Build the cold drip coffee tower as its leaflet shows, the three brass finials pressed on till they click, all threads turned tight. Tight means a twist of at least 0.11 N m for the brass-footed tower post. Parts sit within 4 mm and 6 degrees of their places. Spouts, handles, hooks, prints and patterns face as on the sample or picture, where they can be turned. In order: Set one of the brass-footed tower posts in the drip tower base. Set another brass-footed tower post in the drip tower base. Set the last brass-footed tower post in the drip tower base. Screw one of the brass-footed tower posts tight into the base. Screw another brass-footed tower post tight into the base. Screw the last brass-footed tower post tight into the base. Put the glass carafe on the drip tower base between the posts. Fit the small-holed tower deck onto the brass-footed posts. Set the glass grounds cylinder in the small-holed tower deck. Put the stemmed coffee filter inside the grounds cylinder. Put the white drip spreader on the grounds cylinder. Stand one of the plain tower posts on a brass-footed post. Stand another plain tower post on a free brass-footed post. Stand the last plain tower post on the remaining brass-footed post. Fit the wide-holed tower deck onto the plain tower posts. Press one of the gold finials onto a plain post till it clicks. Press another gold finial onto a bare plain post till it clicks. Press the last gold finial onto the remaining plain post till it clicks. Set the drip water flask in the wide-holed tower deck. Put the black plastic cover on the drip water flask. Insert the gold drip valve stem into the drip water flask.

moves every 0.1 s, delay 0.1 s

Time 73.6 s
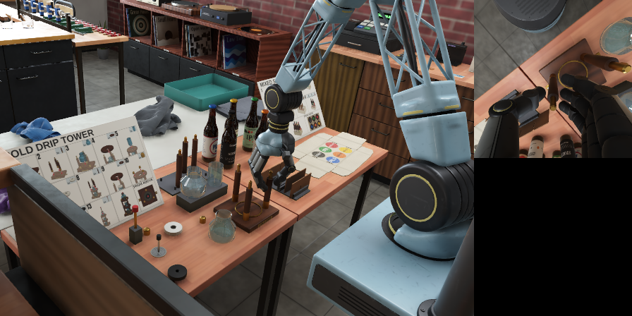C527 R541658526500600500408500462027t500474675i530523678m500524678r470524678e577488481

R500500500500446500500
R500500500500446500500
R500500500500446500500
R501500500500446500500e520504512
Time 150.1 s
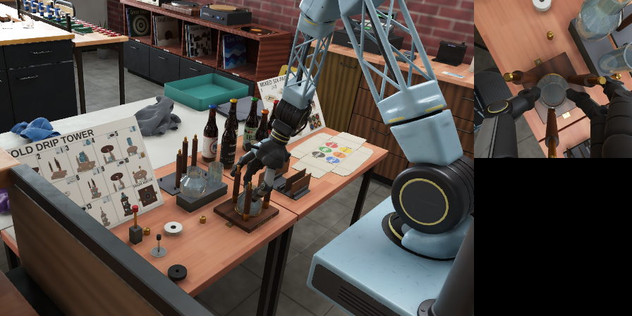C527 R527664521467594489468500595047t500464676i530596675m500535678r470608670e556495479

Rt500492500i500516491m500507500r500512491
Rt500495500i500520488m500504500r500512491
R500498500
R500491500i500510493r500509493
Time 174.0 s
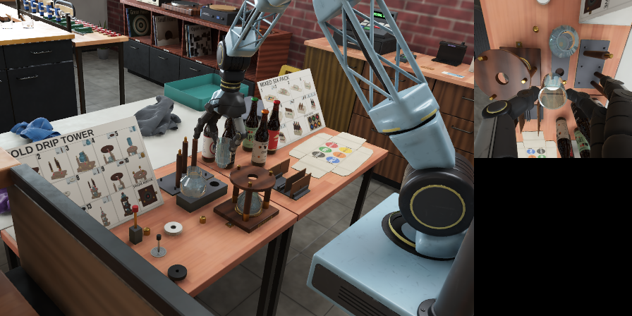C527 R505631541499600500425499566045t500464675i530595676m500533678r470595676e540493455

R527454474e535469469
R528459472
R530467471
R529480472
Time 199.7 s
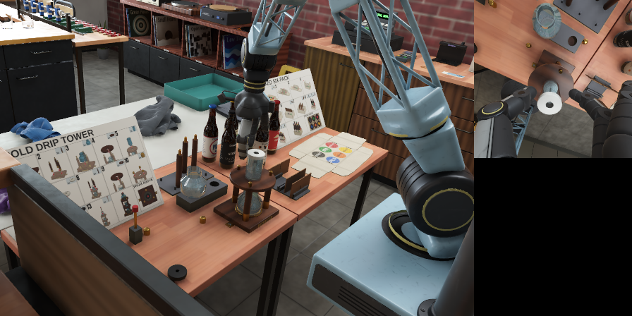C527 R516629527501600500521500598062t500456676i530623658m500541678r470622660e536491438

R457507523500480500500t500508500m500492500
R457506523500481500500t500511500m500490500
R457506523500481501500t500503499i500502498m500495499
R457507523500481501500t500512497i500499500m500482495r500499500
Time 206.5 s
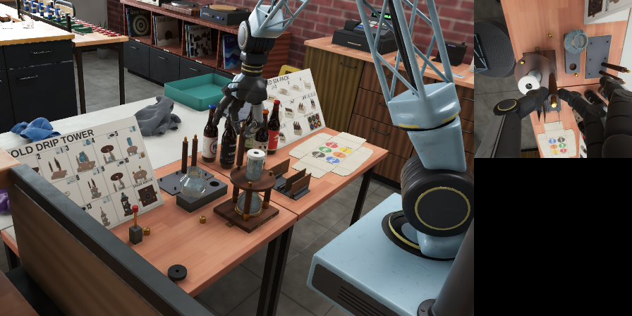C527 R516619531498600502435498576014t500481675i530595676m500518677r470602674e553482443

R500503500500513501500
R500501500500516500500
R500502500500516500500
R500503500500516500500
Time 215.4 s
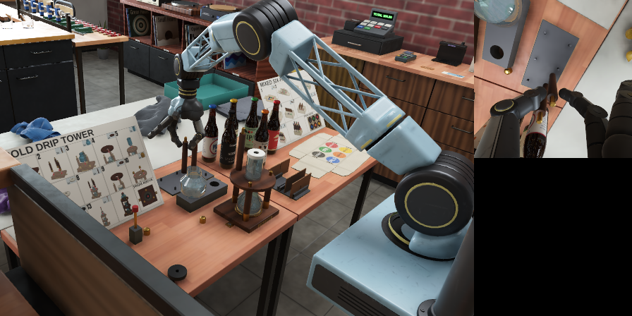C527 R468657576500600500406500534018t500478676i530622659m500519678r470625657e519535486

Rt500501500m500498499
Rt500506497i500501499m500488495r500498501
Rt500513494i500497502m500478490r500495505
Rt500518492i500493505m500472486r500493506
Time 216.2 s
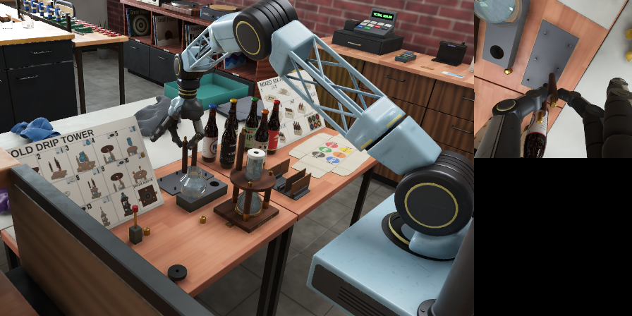C527 R468656576500600500406500534014t500480675i530609670m500517677r470614666e519535486

R500483500i500499500r500492505
R500487500i500495503r500492505
Ri500493504r500492505
R500499500
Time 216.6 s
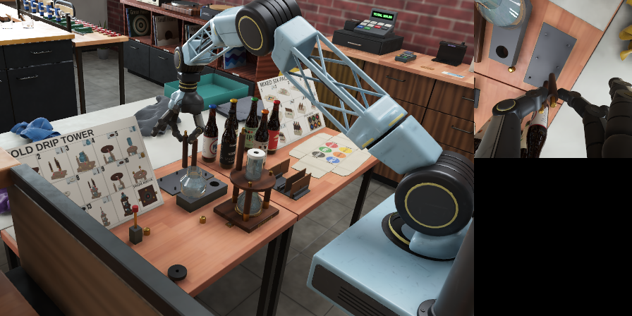C527 R468650576500600500406500534014t500480675i530606671m500517677r470604672e520532485

hold
R501498499i500496502
R503492496500497499500
R506482492500493500500
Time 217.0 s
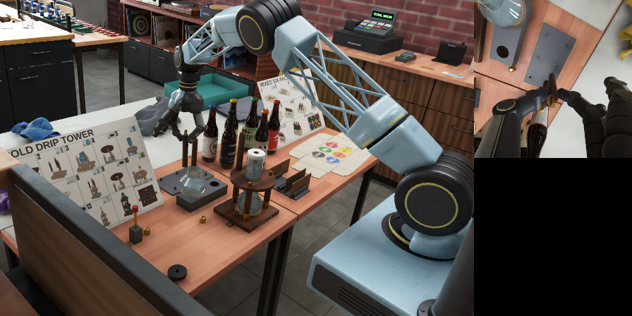C527 R469650576500600500406500533014t500480675i530600674m500517677r470599675e520531485

R511470485500490500500i500497501
R517462479500489500500
R519457474500489500500
R521454472500488500500i500497501e521456472
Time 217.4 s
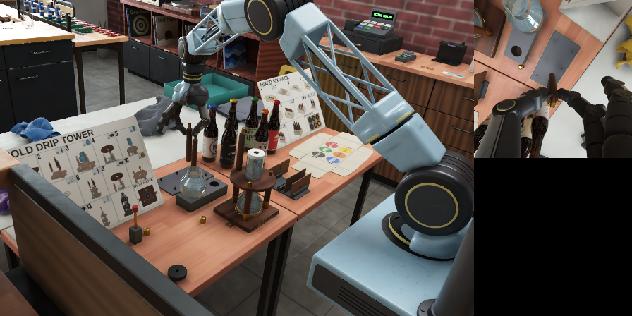C527 R474638570500600500402500520014t500480675i530597675m500517677r470599675e527516477

R522453471499488500500
R522453471499488499500
R522453472499488499500
R522453472500488499500
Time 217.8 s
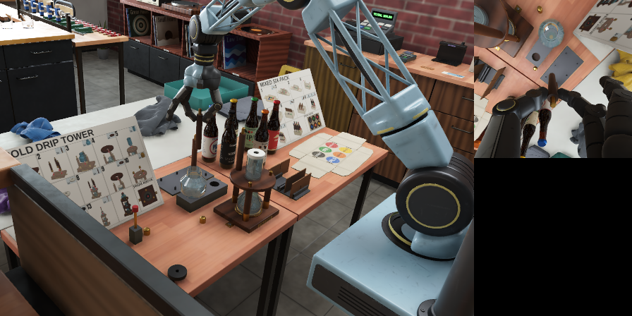C527 R484616557499600500400499500014t500480675i530594676m500517677r470599675e538499466

R522453471500488500500
R522454470499488500500
R523455469499488499500
R524457468499488499500e533473470
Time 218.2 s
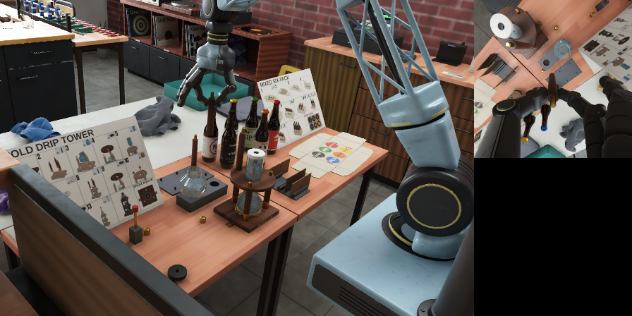C527 R492600546499600500401499485014t500480675i530594676m500517677r470599675e553485455

R526460466499489499500
R528463464499489499500
R530469461499488500500
R532476458499488500500
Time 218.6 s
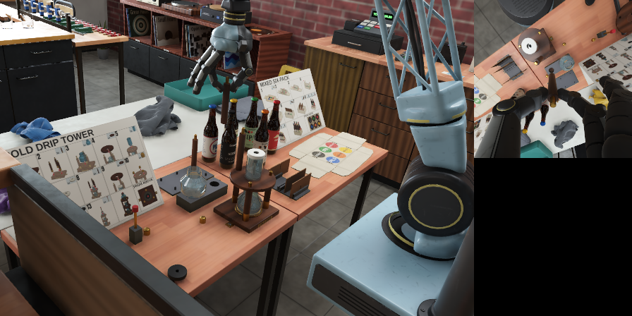C527 R504584533499600500405499469014t500480675i530594676m500517677r470599675e571474442

R532487458499488499500
R530499460499488499500
R526515465499488499500
R522527471499488499500
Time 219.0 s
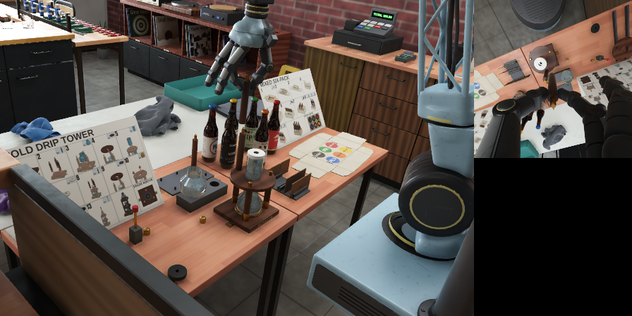C527 R518582515499600500413499451014t500480675i530594676m500517677r470599675e588469432

R516541478499488500500
R512550484499489500500
R508553490500489500500
R505550494500488500500
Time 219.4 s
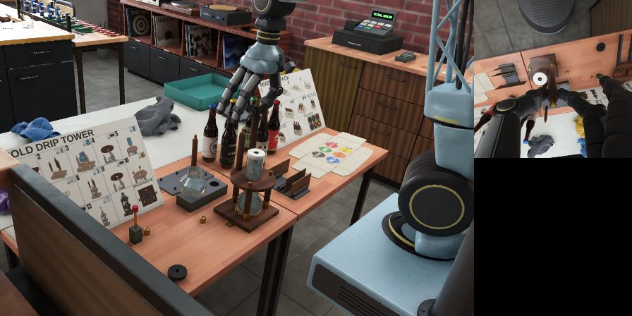C527 R524601508499600499422498437014t500480675i530594676m500517677r470599675e587469433

R502540497500488500500
R501528499500489500500
R500514500500493500500
R501505500
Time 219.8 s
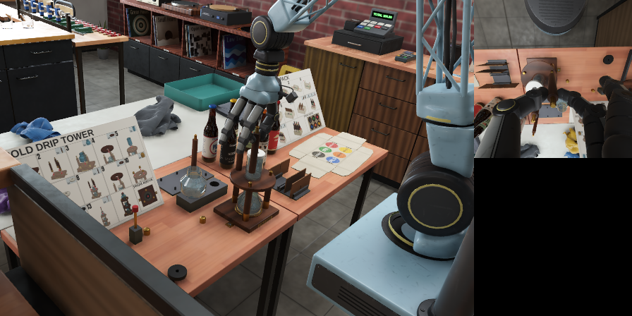C527 R524613507499600498432498426014t500480675i530594676m500517677r470599675e580471437

hold
hold
R500504500500500501500
R500509500
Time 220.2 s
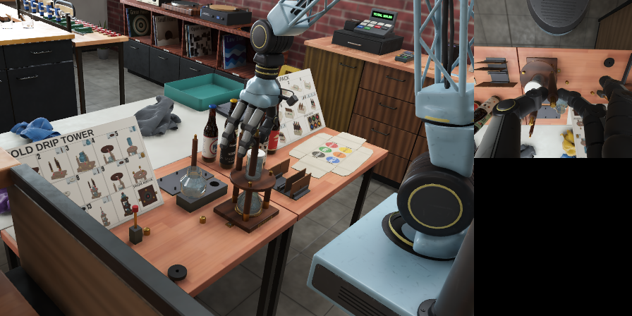C527 R524613507499600498433498426014t500480675i530594676m500517677r470599675e580471438

R501512500499500501500
R500511500
R500509500
R500508500500501500500
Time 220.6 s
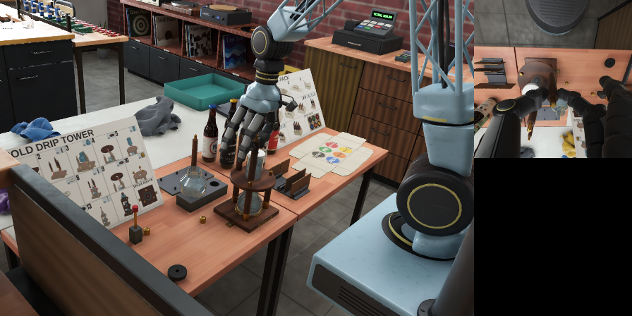C527 R525618507498600497433497426014t500480675i530594676m500517677r470599675e578472440

R500505499500506500500e494501499
R500503500500512500500
R500501500500516500500
R500501500500517500500
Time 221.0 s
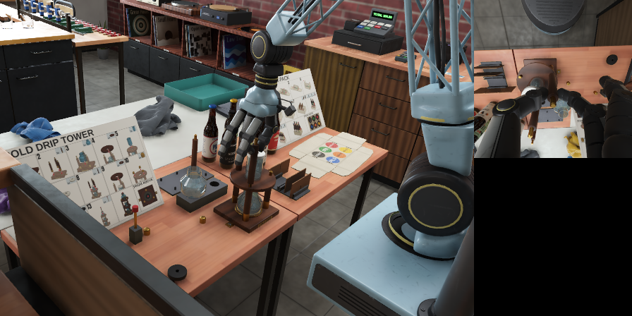C527 R524620507498600498423497436014t500480675i530594676m500517677r470599675e576472439

R500502500500516500500
R500503499500516500500
R500503500500516500500
R500503500500516500500
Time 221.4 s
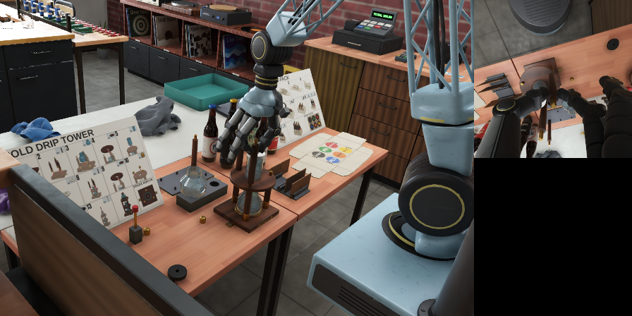C527 R524620507497600498410497456013t500480675i530594676m500517677r470599675e575472439

R500504500500516500500
R500504499500516500500
R500504500500516500500
R501505500500515500500
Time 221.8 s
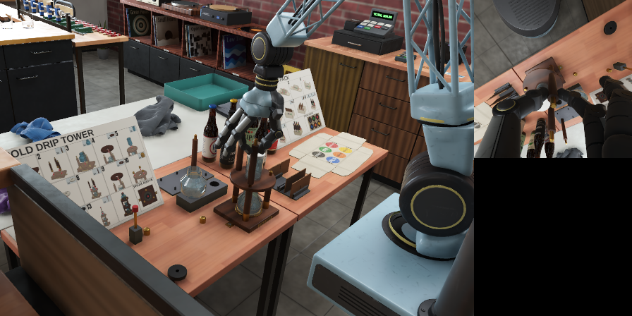C527 R524621507497600499403497478013t500480675i530594676m500517677r470599675e575472438

R501504500500510500500
hold
R500504500
hold
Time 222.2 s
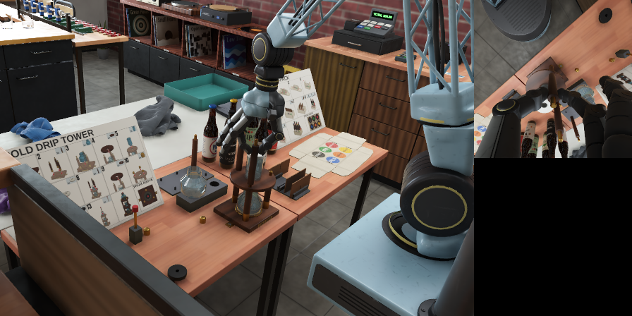C527 R525621507497600500401497487013t500480675i530594676m500517677r470599675e574472438

R500504500500501500500t500520491i500501500m500468484
R500504500500508500500t500525488m500461478
R500505500499515500500t500526488m500460477
R500506500499518500500i500499500
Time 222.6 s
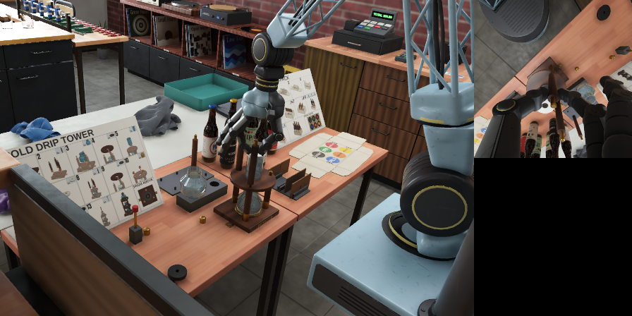C527 R524621507497600500400497497013t500481674i530595676m500517677r470599675e574472437

R500506500500519499500
R500506500500520499500
R500507500500520500500e490503497
R500507500500520500500
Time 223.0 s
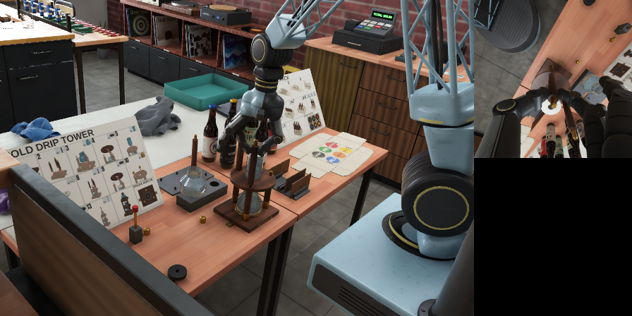C527 R524622507497600501403497525013t500481674i530594676m500517677r470599675e572473436

R500507499500515500500
R500508500500496499500
R501508500500475499500
R501509500500463500500
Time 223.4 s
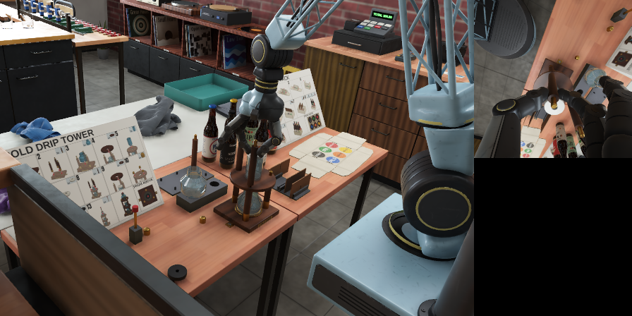C527 R524622507497600501401497515013t500481674i530594676m500517677r470599675e572473436

R500509500500460500500
R500509500500460500500
R500509499500460499500
R501509499500460499500
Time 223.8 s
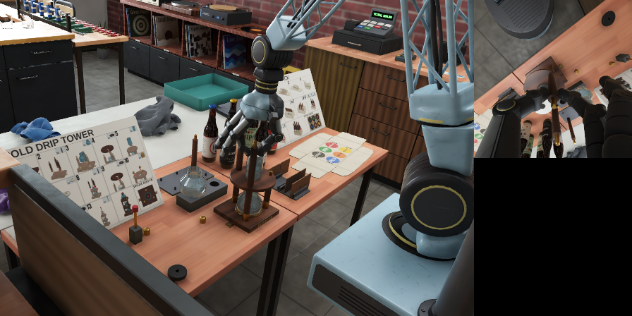C527 R524623507497600499406497467013t500481674i530594676m500517677r470599675e574473439

R500509500499462499500
R500508500499475500500
hold
hold
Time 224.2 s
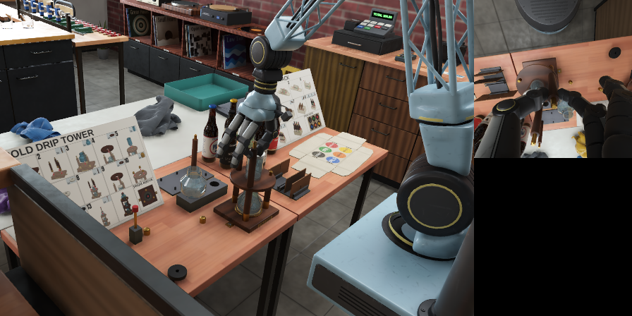C527 R524623507497600498423496437013t500481674i530594676m500517677r470599675e575473441

hold
R501504500
R501501500t500519492m500468484
R501500500t500507498m500488496
Rt500500499m500499500
Rt500500499m500500499
